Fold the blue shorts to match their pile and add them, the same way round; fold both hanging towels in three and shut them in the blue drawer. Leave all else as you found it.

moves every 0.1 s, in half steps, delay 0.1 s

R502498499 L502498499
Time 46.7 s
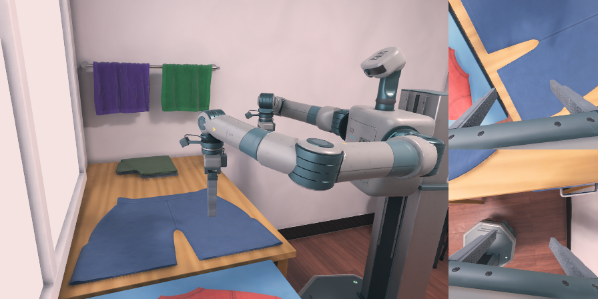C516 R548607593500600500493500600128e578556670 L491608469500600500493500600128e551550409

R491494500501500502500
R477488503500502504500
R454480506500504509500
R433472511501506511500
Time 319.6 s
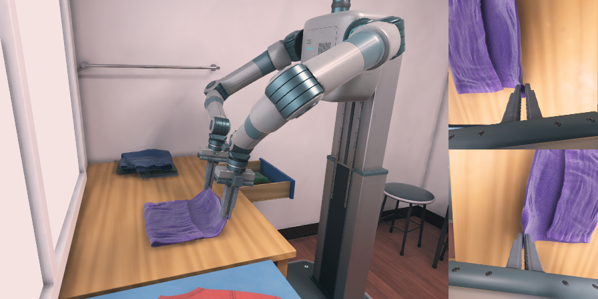C516 R483625541483598495406483470006e491534626 L502626482483598494594518530010e538513420

R448456482503500489500 L449456481503500489500
R447460481503500489500 L446460483503500489500
R444468480503500489500 L442468481503500489500
R440474480503500489500 L438476481503500489500
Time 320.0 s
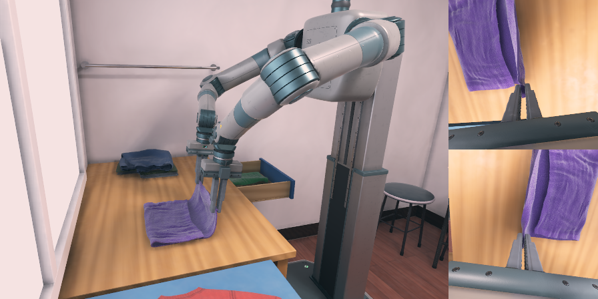C516 R474618538490599497405489470006e487527622 L493618479489599496595511530010e535505420

R435480480503500489500 L437480479504500491500e477482521
R437484479503500489495 L435484480504500491500
R436492477504500491500 L435490480504500491500
R437498479504500491500 L437500479503498489500
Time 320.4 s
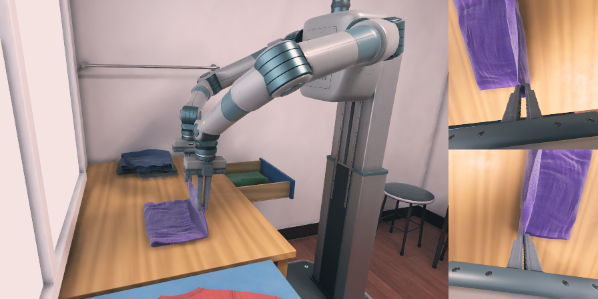C516 R463615535496600499405496470004e483524617 L482616476496600499595505530010e532501422

R437506479504500491500 L436506477502498490500
R435508480502500490500 L436510477502500492500
R437516479502500492500 L437518479501500493500
R440526480502500492500 L440526480502500495500
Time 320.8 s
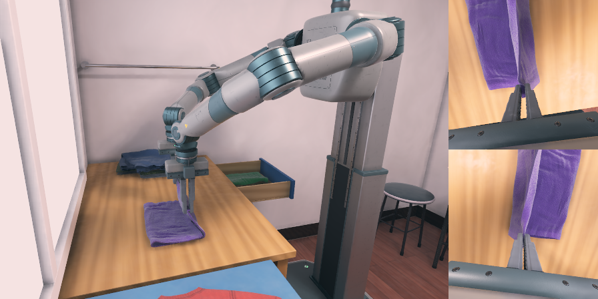C516 R454616532502600501405502470004e482523608 L472616472501600500595499531010e529503428

R442534481 L443534483502500495500
R446538483503500496500 L447536481
R450542483501500502500 L450544483500500500500e482550573
R457550487498500505500 L456550485498500505500e484550572
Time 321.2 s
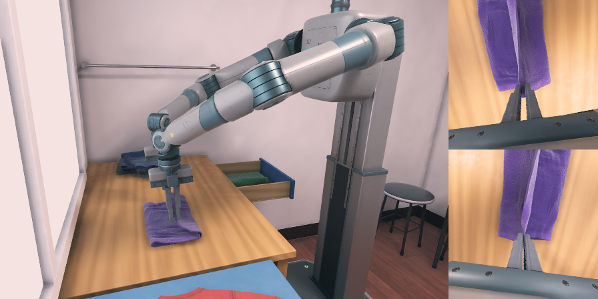C516 R442622528506600502405506470004e483525595 L461623469506600502595494530010e525511437

R465554489497500511500 L465556489497500511500
R474556493496500514500 L473554492494500514500
R484548495496500514500 L483548493494500514500
R489536497498500513500 L491536496496500514500
